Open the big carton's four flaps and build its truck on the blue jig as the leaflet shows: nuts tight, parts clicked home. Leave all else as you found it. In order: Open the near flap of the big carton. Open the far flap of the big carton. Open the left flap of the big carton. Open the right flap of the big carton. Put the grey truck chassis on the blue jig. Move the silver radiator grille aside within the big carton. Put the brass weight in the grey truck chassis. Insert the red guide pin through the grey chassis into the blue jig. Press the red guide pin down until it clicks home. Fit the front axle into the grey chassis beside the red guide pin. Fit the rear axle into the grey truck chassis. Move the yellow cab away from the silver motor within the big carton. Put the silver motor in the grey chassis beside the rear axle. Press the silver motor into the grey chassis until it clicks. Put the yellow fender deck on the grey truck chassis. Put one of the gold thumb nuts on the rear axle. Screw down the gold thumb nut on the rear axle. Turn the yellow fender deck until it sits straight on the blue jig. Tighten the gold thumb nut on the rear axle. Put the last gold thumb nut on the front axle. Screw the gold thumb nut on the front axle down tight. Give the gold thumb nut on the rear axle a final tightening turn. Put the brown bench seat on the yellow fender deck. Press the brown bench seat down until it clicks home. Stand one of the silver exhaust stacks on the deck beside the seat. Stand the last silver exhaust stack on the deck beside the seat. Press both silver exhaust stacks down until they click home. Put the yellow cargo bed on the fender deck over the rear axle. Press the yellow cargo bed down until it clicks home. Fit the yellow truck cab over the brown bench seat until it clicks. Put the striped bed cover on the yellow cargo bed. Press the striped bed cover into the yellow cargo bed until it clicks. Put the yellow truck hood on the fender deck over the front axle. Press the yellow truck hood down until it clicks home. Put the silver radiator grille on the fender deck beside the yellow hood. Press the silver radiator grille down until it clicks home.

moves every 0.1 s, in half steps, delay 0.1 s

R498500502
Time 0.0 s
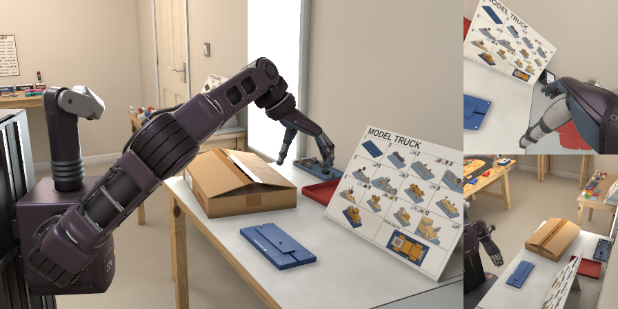C516 R537570484500600500600500504081t513490603i518589604m503590605r489590602l476588586e472547433

R498496502
R498488502e500490500
R498478502e500478500
R498468502e500468498
R498460502e500460500
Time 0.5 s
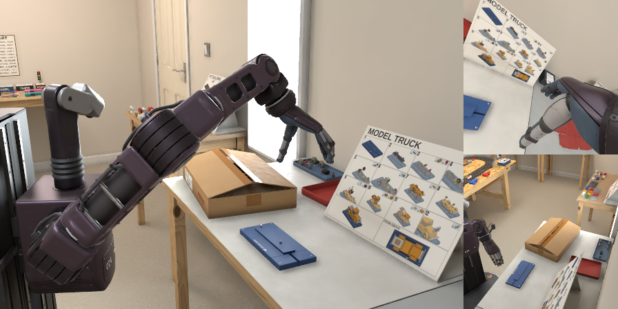C516 R537568484500600500600500504081t513490603i518589604m503590605r489590602l476588586e472545433

R498450502e498454502
R496442503e499454504
R496448503e498456502
R498456502e500458500
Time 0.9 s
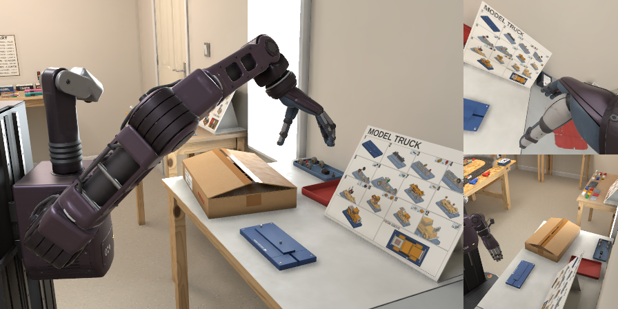C516 R537557484500600500600500504081t513490603i518589604m503590605r489590602l476588586e472536433

R498458502e500458500
R498456502e500458500
R498458502e500458500
R498460502e500458498
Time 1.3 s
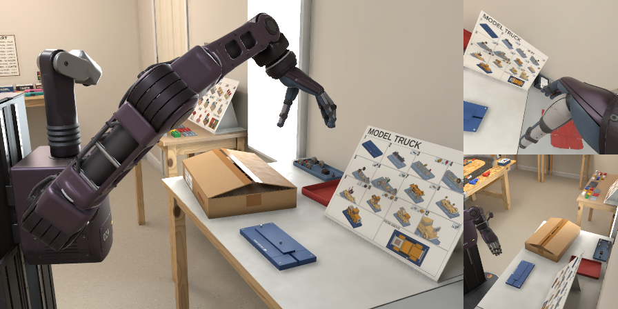C516 R537548484500600500600500504081t513490603i518589604m503590605r489590602l476588586e472527433

R498458502e500456500
R498454502e500456500
R498452502e500456500
R498456502e500456500
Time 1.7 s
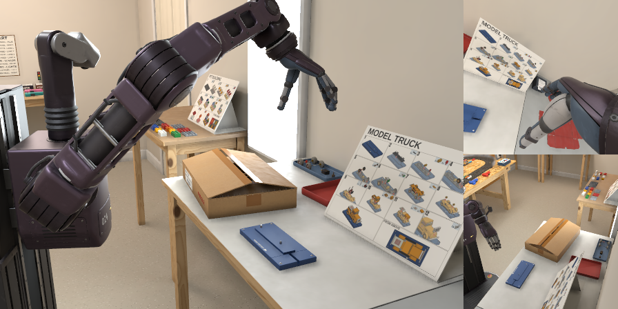C516 R537539484500600500600500504081t513490603i518589604m503590605r489590602l476588586e472518433

R498458502e500458500
R498456502e500458500
R496456503e500458500
R496458503e500458500
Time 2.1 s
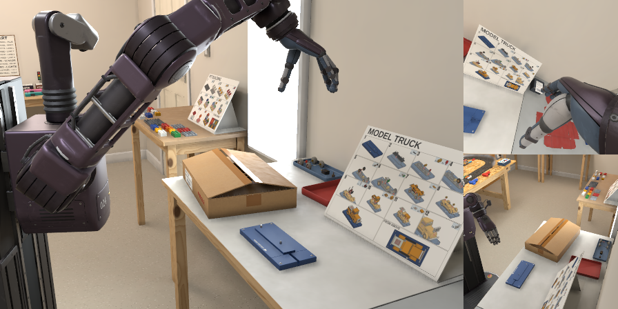C516 R537530484500600500600500504081t513490603i518589604m503590605r489590602l476588586e472509433

R498460502e500458498
R498458502e500456500
R498456502e500458500
R498456502e500458500
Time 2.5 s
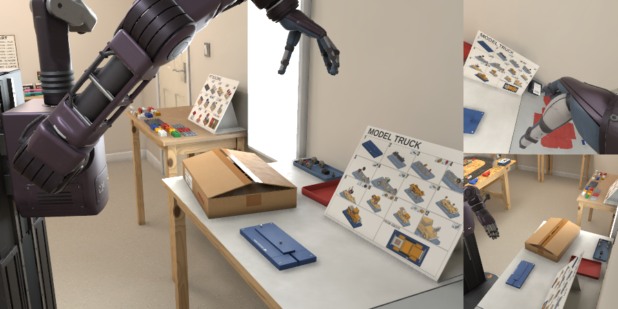C516 R537522484500600500600500504081t513490603i518589604m503590605r489590602l476588586e472500433

R498460502e502458498
R496468503e501458494
R496478503e501468494
R498486502
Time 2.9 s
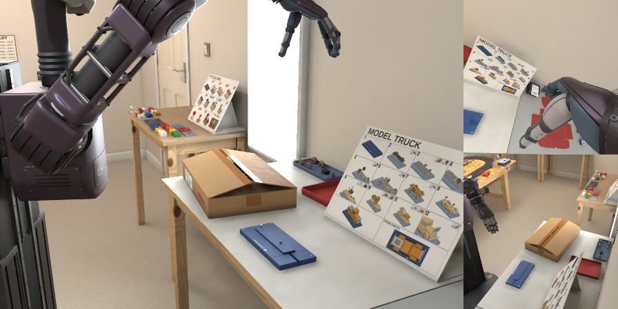C516 R537514484500600500600500505081t513490603i518589604m503590605r489590602l476588586e472491433

hold
hold
hold
R496498503
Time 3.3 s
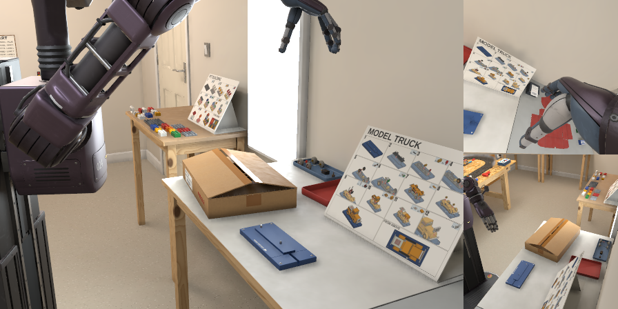C516 R537512484500600500600500504081t513490603i518589604m503590605r489590602l476588586e472489433

B500503502
B501511507
B502521513
B502532519
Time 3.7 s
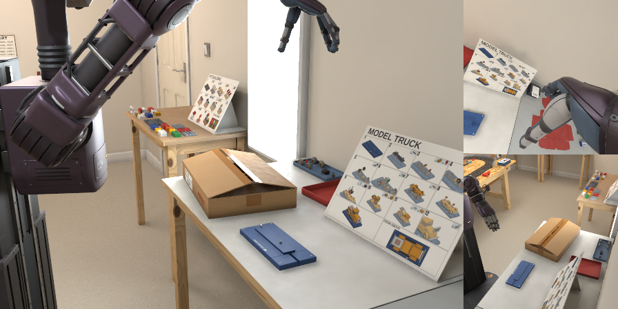C516 R537512487500600501600500506081t513490603i518589604m503590605r489590602l476588586e473489435

B502542525
B503550530
B503556534
B503561537
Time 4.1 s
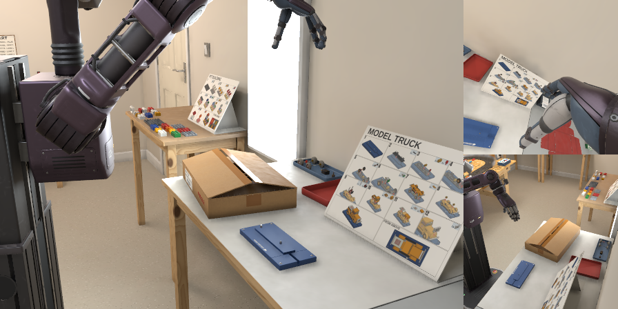C516 R536512520500600500599500514081t513490603i518589604m503590605r489590602l476588586e476489459

B503564539
B503566540
B503564539
B503562538
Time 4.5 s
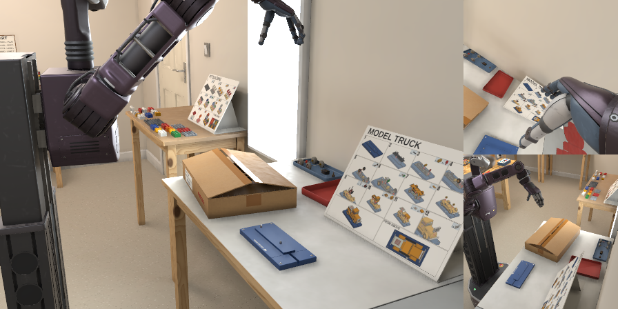C516 R531512565500600500597500526081t513490603i518589604m503590605r489590602l476588586e478489496

B503558536
B503553532
B503546528
B503537523
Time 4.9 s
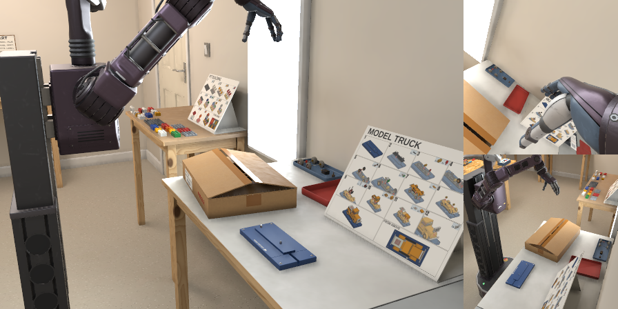C516 R521512603500600500593500536081t513490603i518589604m503590605r489590602l476588586e476489530

B502527516
B501516509
hold
hold
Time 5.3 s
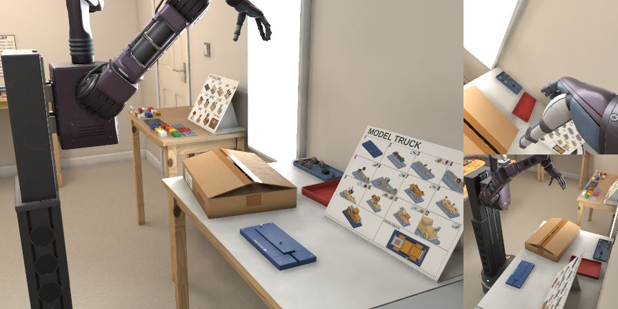C516 R516512619500600500592500540081t513490603i518589604m503590605r489590602l476588586e474489547

hold
hold
hold
hold
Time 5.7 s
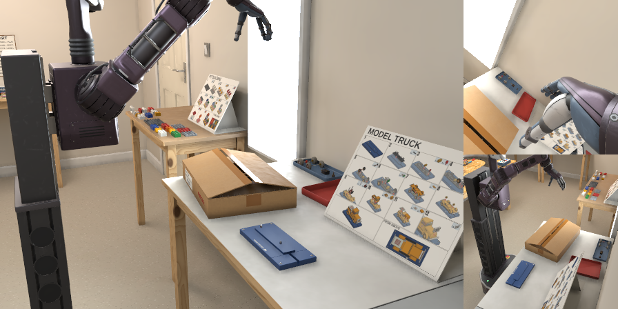C516 R517512617500600500592500540081t513490603i518589604m503590605r489590602l476588586e474489547

hold
hold
Rt512505501i501510496m500492500r500493500l500495503
Rt523518500i502510496m500480501r500485502l499489505
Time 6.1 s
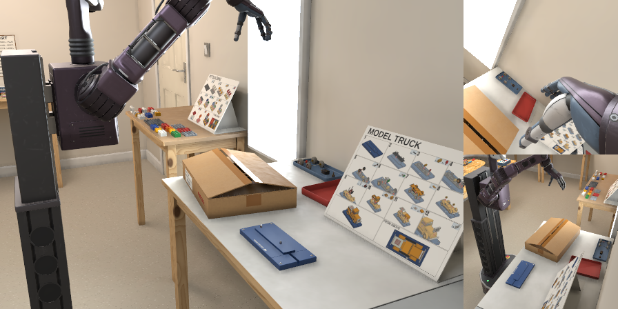C516 R517512617500600500592500540081t513490603i518589604m503590605r489590602l476588586e474489547

Rt522528500r499480502l497483507
Rt514541497i502508496m499484501r498480501l497482506
Rt506545489i502508495m500481496r499480498l498481503
Rt500545480i501508494m501481495r500481497l501482502
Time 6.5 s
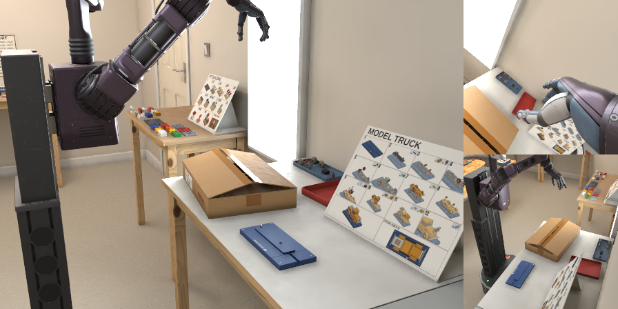C516 R517512617500600500592500540050t536522604i520601599m503568606r488568604l473570593e474489547

Rt496539474i501507495m501482494r502482495l504483500
Rt495525476i501507495m501483492r502483493l506484498
Ri501507494m500484490r502483492l507484496
Rt497505492i501507494m500485489r502485490l506485495
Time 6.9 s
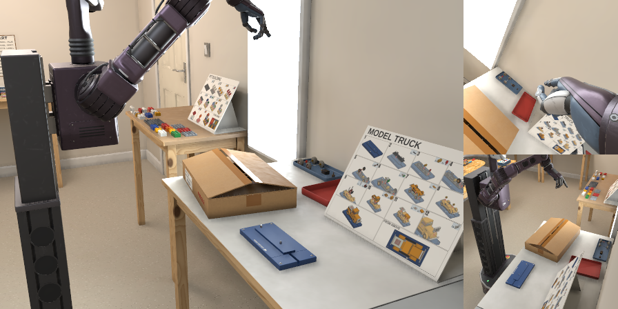C516 R517512617500600500592500540000t533567577i521607595m504545598r490545598l478548593e474489547

Rt500501497i501507494m500487488r502486489l506486493
Rt502500498i501507494m499489487r502487488l504488493
Ri500507494m501490487r502489487l505492494
Rt504501498i500506493m501492486r501490486l506495495
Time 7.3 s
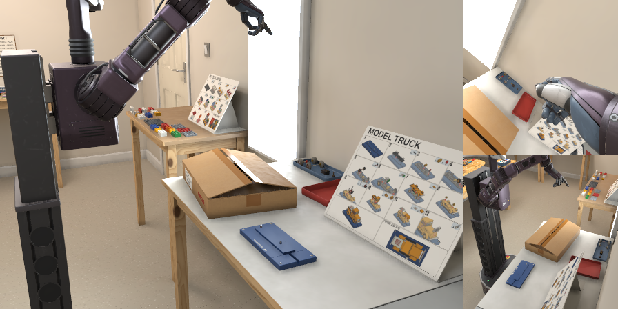C516 R517512617500600500592500540000t534570572i522614589m504529583r492527584l479530586e474489547

Rt504501498i500506493m501496489r501494488l506500497
R494498503t502500499m500499491r500497490l505501497
Rt499499501i501505494m500501493r500499493l504499496
Rm500502494r500501493l503499496
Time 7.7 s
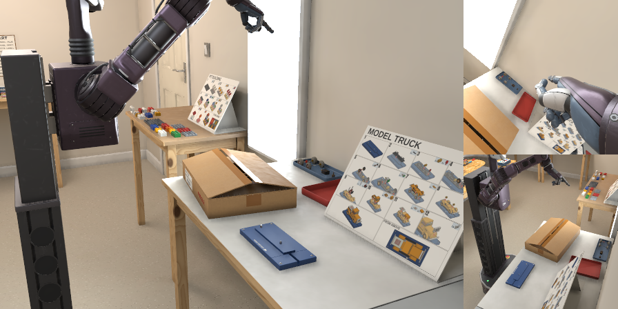C516 R516512617500600500592500540000t537571570i522619584m505524569r493520570l485527581e474489547

Rm500502494r500501494l503499495
Rt499499501m500503495r500502494l503499495
Rt499499501m500503495r500502494l503499495
R496500503m500503496r500502495l503498495
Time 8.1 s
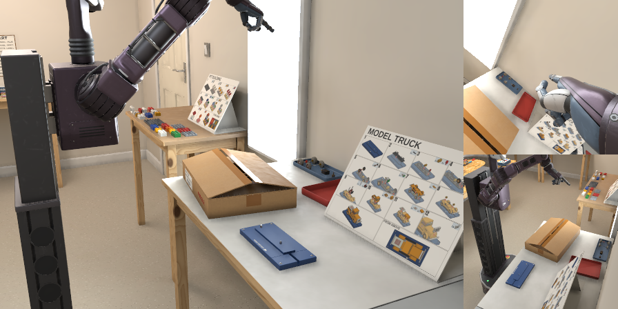C516 R516512617500600500592500540000t535570571i523621582m505526562r493522562l486525576e474489547

R493506507503498504500m500503496r499503495l502499494
R486518515508494511500i500501499m500504496r499503495l502499495
R480530524514488520500m500504496r499503496l501499495
R473542533519484529500m500504496r499503496l501499495e523524492
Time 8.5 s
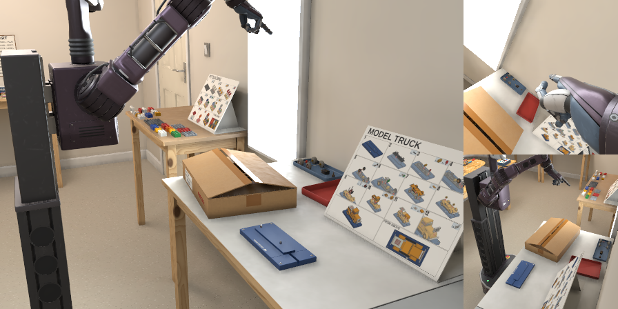C516 R515514619495600504590503542000t534570572i523621581m505531556r493525555l486523570e475490546

R464546539525482536500m500502498r499504496l501500495e527530489
R453548543532482545500i500499500r500504496l501500495e536542484
R443544547540480556500r500504497l501500495e541552481
R437534546546482565500l501501495e543562476
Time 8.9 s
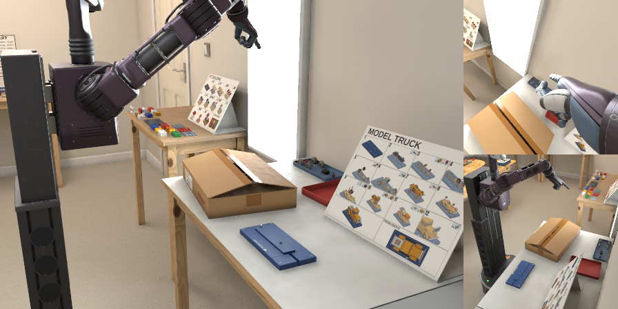C516 R506524628466592520581518556000t534570572i522621581m505534554r492530550l486523564e481497544

R436518540551488572500l500501495e544572472
R443502532555494580500l500501496e543580466
R455484522558502589500l500501495e540588460
R479470508557512595500i500500501l500502496e532592454
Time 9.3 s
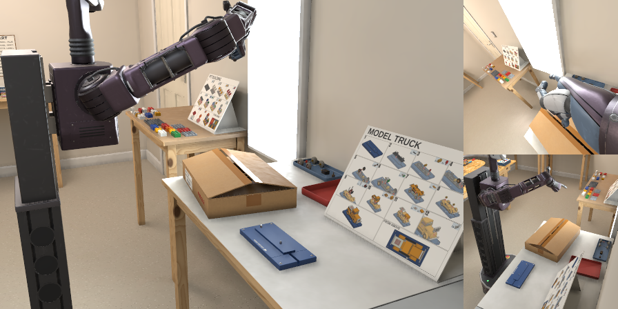C516 R493525636425550543562533571000t534570572i523620581m505534554r492532549l485524558e490511539

R507462493557520604500l500502496e525598449
R541466477552528609500l500502496e519606446
R574482460545536614500l500502496e510610441
R600508446533542618500l500502496e499606435
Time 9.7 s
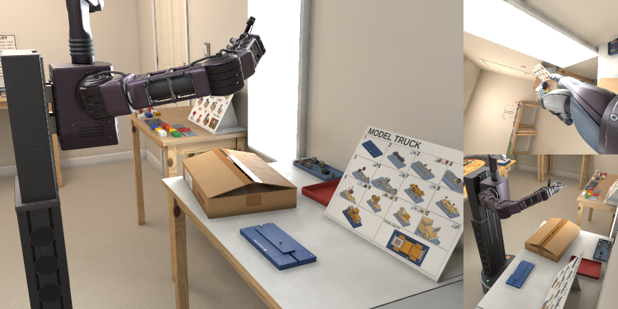C516 R497516634426470561545545577000t534570572i523620582m505534554r492532549l485526553e495530529

R614542433524546622500l499502496e486596429
R619582424513546622500l499503496e475592429
R609624418502546624500l499503497e467586427
R586656412491540623500l499503497e459570426
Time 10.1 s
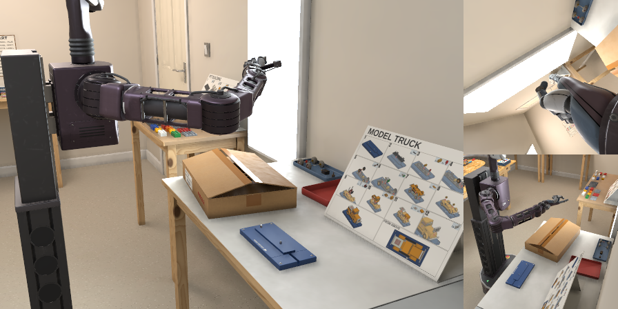C516 R523526620498425566522564573000t534570572i523620582m505534554r492532549l483529548e493550515

R553680409483534625500l500502498e453554427
R527682410484530627500e454536435
R504682410488526630500e457514439
R490668410497528631500
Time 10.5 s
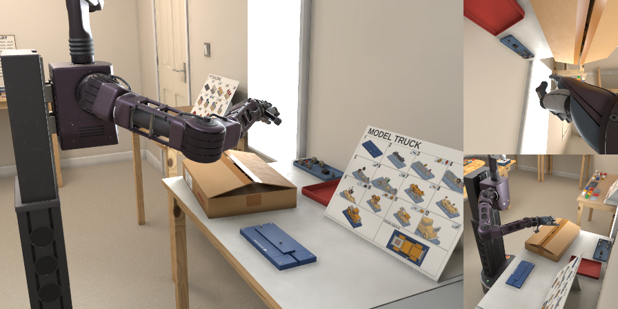C516 R536565601569466564473571566000t534570572i522620582m505534554r492532549l483531546e484562500

R478652408502534628500
R464634409504540625500
R452616411505544619500e469486461
R445594418507546608500e471480464
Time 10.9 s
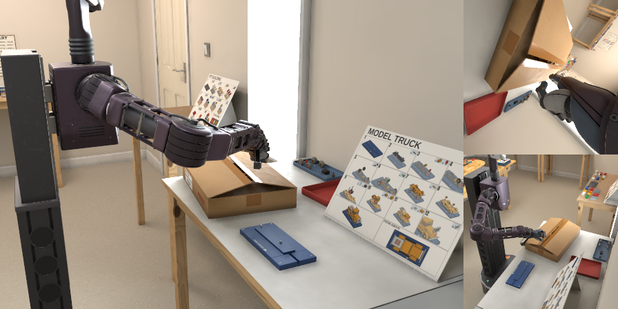C516 R531598581581539544444528578000t534570572i522620582m505534554r492532549l483531546e476561490

R442576425508546600500e472482468
R440558434508542592500e472482470
R441544443506540582500
R447532453507538574500
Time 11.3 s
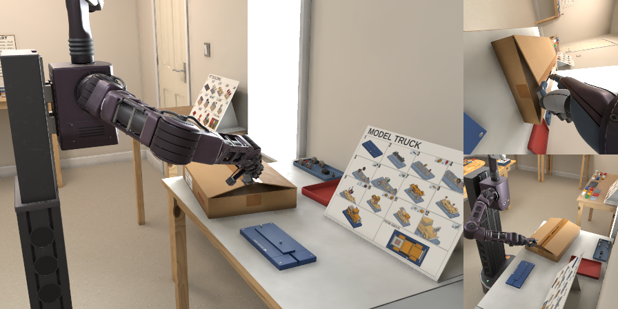C516 R518615564547584526466489594000t534570572i522620582m505534554r492532549l483531546e470558483

R455522463507534562500
R462514470505528552500
R470508477503522542500
R477504484504518532500
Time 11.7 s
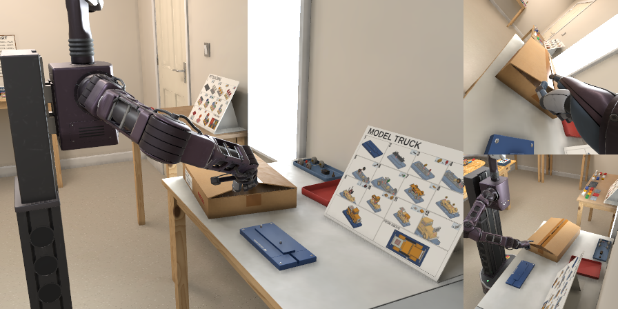C516 R508619556513596523496477597000t534570572i522620582m505534554r492532549l483531546e466556479

R484502491502512520500
R491500497502506510500
R496500501501502504500
hold
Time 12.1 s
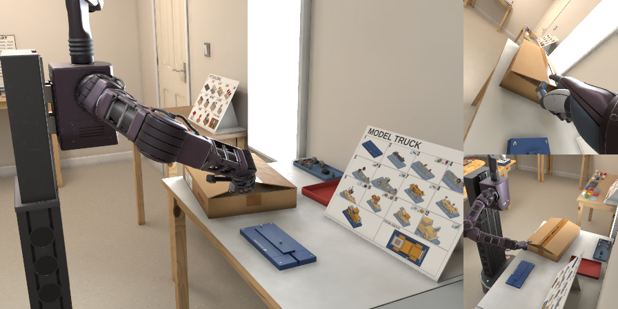C516 R505620554502597524507475597000t534570572i522620582m505534554r492532549l483531546e464555478

hold
hold
hold
R500498502
hold
R500500502
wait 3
R514516508
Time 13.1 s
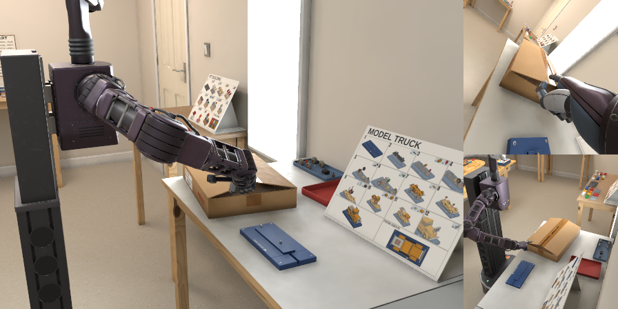C516 R505620554502597524507476597000t534570572i522620582m505534554r492532549l483531546e464555478

R529534513
R538544518e532528531
R538542518
R529534523
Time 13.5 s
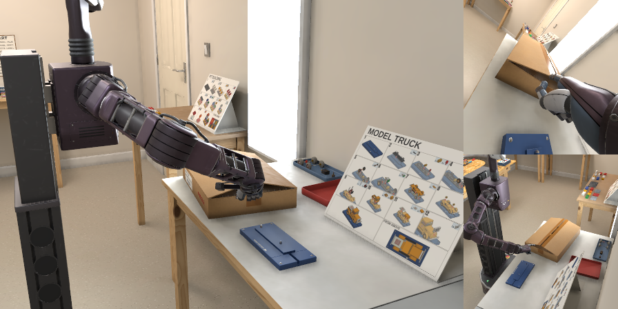C516 R511627557501597524507476597000t534570572i522620582m505534554r492532549l483531546e468559482

R515528528
R502514534
R491502538
R480478538
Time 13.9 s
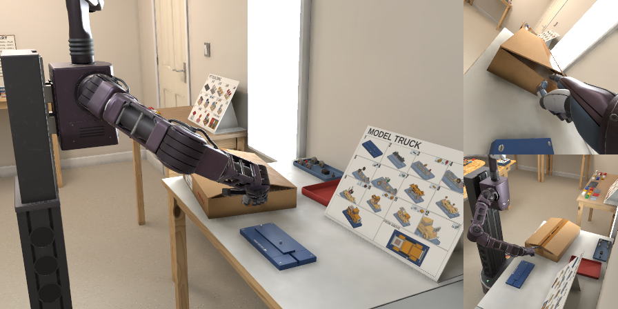C516 R514632563501597524507476597000t534570572i522620582m505534554r492532549l483531546e473564487

R473456531500498500500
R469438518500492500500i500500499
R466430504500484500500i500501498
R462432494500478500500i501501497
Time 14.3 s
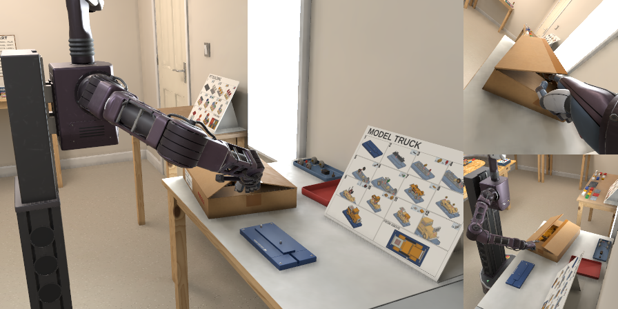C516 R509622568501597524503476597000t534570572i522620582m505534554r492532549l483531546e473560487

R456436492500476500500i501502497
R447446487500476500500i501502498
R438454484498478500500i501501500
R432470482496482501500i500497504
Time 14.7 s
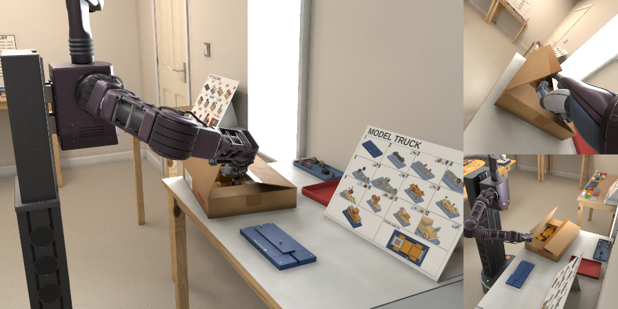C516 R499610565497597524487476596000t534570572i523622579m505534554r492532549l483531546e470555482

R427484480496486501500i499496506
R425500481496490501500i499495506
R425512481494494499500i499497504
R427524480492496499500i499500501
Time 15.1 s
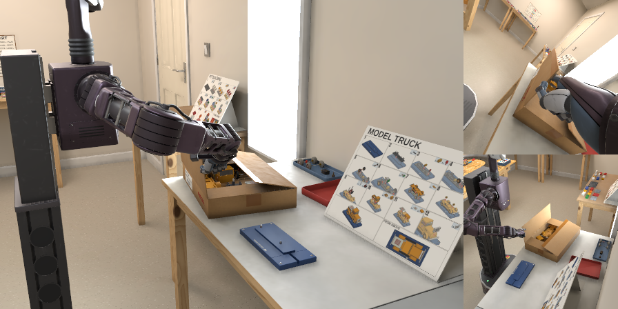C516 R484608560496598520479479595000t534570572i522618585m505534554r492532549l483531546e463551476

R432532482490496500500i500503496
R438542483487496498500i501505493
R444550483483498497500i503505493
R455558488481500495500i504505493
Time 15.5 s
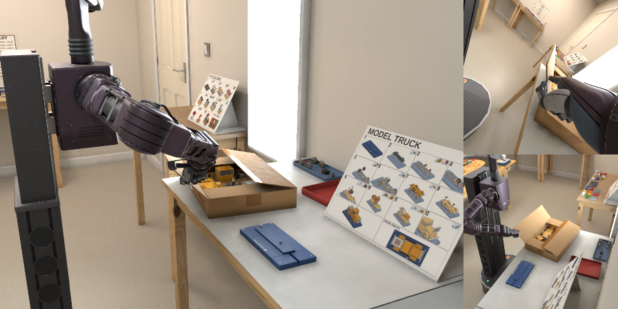C516 R470615556497599513476487596000t534570572i521619583m505534554r492532549l483531546e457549473

R466558492483500495500i505505493
R477548496487498496500i504505493
R487530498491498497500i503505493
R496514499494500499500i500504492
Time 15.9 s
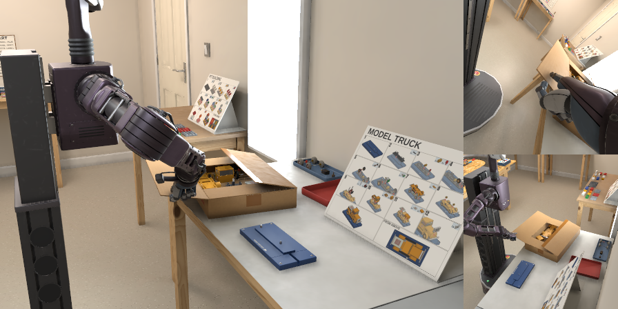C516 R464626553500600502476498597000t534570572i525625576m505534554r492532549l483531546e459552474

Ri497503495
R501496504i494502497
R505488507498500498500i493500500
R516468511494500499500i497496506
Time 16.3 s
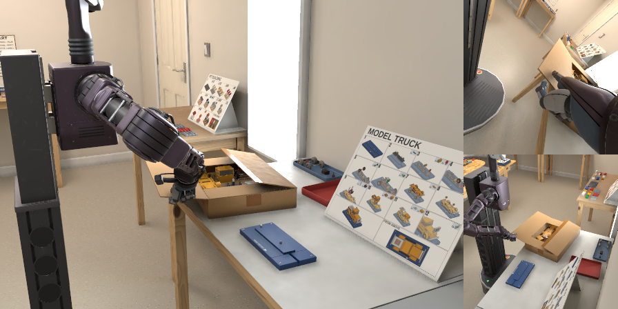C516 R464627553500600500476500597000t534570572i522628571m505534554r492532549l483531546e459553474

R527446517489500498500i501494509
R540428532487500496500i503494509
R549426548485500497500e555498537
R553450572481502497500e585514568
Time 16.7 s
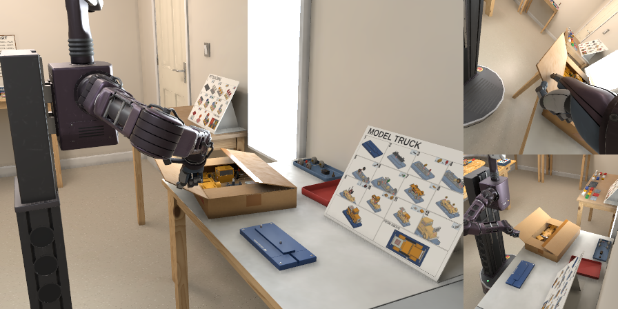C516 R471615558502600493476507597000t534570572i522622580m505534554r492532549l483531546e462552476

R555474592479504496500e600524596
R555490602479506496500e597526615
R552492600479506494500e586512619
R544494588483504495500
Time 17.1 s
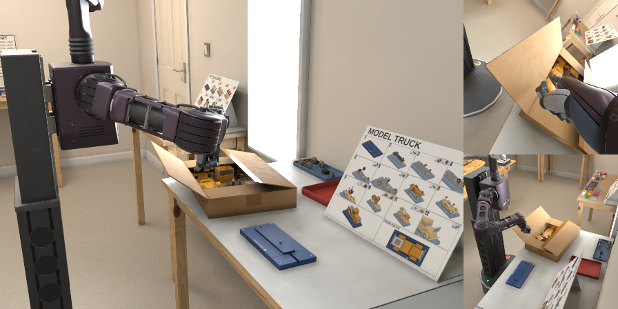C516 R482610576504597478479522595000t534570572i522621582m505534554r492532549l483531546e481556495

R534494567487504496500
R519496539493502497500
hold
R498500502500500498500
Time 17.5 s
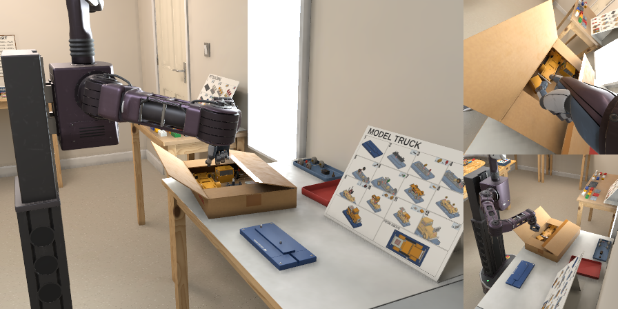C516 R489608587505595470482531593000t534570572i522621582m505534554r492532549l483531546e491556513

hold
hold
R499510506508510499500
R502522512518522497500
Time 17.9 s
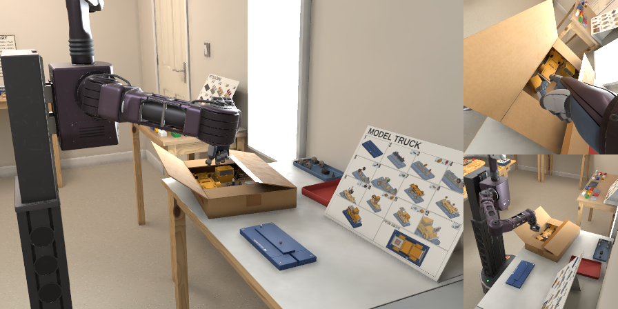C516 R489609588506595470483530594000t534570572i522621582m505534554r492532549l483531546e492557513

R502530514522528496500
R502530514524530496500
R502530514524530496500
R502530514524530496500
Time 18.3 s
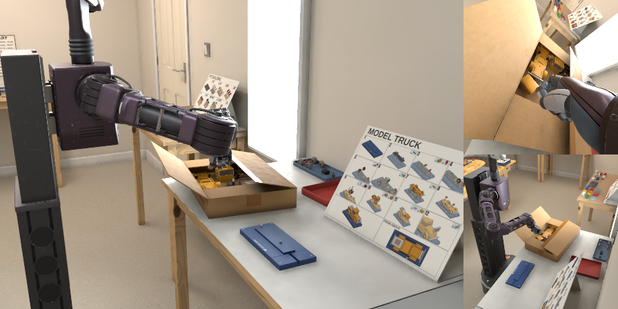C516 R490615591503599484503516599000t534570572i522621582m505534554r492532549l483531546e489561509

R503532516524530496500
R503532516524530496500
R500532514523530494500
R500532514523530494500
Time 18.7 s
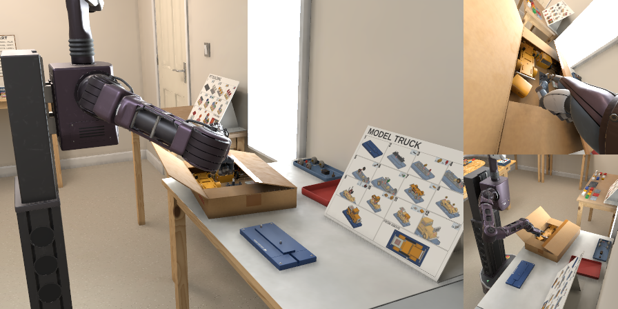C516 R491622594504600500525499597000t534570572i522621582m505534554r492532549l483531546e485569505

R503532516524530496500
R505530519524530496500
R513526528519522495500
R520520535515514495500
